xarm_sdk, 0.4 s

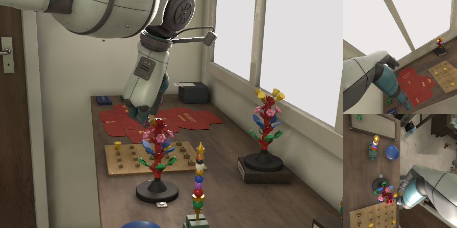R 653 -286 200, 16 64 -75, -63 -52 -58, 6, tips 21 39 153, 24 73 155, 9 56 79. L 611 251 537, 0 0 -100, -100 0 0, 119, tips 22 14 152, 30 -130 154, 6 -130 154. Camera 481 -1182 463, 23 93 -27, 97 -24 2
right.set_servo_cartesian([652.7, -285.6, 199.8, -142.6, 18.6, -36.8])
right.set_gripper_position(39)
right.move_thumb(21.2, 38.5, 153.2)
right.move_index(23.9, 72.9, 155.2)
right.move_middle(9.0, 56.0, 79.1)
left.set_servo_cartesian([610.6, 251.2, 537.1, 180.0, -0.1, -90.0])
left.set_gripper_position(850)
left.move_thumb(21.5, 13.6, 151.9)
left.move_index(29.9, -129.6, 153.6)
left.move_middle(5.8, -130.1, 154.5)

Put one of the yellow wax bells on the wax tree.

right.set_servo_cartesian([652.8, -285.6, 199.8, -142.6, 18.6, -36.8])
right.set_gripper_position(56)
right.move_thumb(21.0, 36.5, 153.2)
right.move_index(23.9, 74.8, 155.3)
right.move_middle(9.0, 55.2, 79.6)
left.set_servo_cartesian([610.6, 251.0, 537.1, 180.0, -0.1, -90.0])
